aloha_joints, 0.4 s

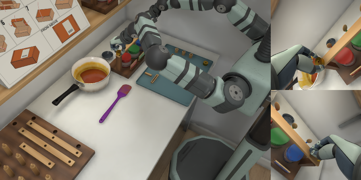R joints 127 -17 -1 60 -7 -28 12, 683 -37 147, 1 -1 -100, 98 18 1, 0, tips 13 37 104, 20 41 105, 6 40 104, -8 36 47. L joints 117 28 68 75 68 7 -32, 638 208 149, 0 1 -100, -98 -19 0, 13, tips 13 -21 105, 13 -56 105, 6 -37 59, -8 -35 52. Torso joints 696. Base. Camera -48 888 971, 42 -50 -76, -74 -67 3
[2.039, 0.483, 1.192, 1.313, 1.187, 0.115, -0.565, 0.16, 0.013, -0.021, 0.105, 0.013, -0.056, 0.105, 0.006, -0.037, 0.059, -0.008, -0.035, 0.052, 2.224, -0.305, -0.011, 1.052, -0.128, -0.488, 0.214, 0.00, 0.013, 0.037, 0.104, 0.020, 0.041, 0.105, 0.006, 0.040, 0.104, -0.008, 0.036, 0.047, 0.696, 0.000, 0.000, 0.000]

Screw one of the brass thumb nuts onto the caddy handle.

[2.038, 0.480, 1.192, 1.307, 1.186, 0.113, -0.568, 0.00, 0.009, -0.033, 0.103, 0.017, -0.045, 0.103, 0.006, -0.037, 0.059, -0.008, -0.035, 0.053, 2.214, -0.306, -0.012, 1.052, -0.127, -0.490, 0.212, 0.00, 0.014, 0.049, 0.099, 0.018, 0.035, 0.103, 0.005, 0.036, 0.102, -0.008, 0.036, 0.047, 0.696, 0.000, 0.000, 0.000]
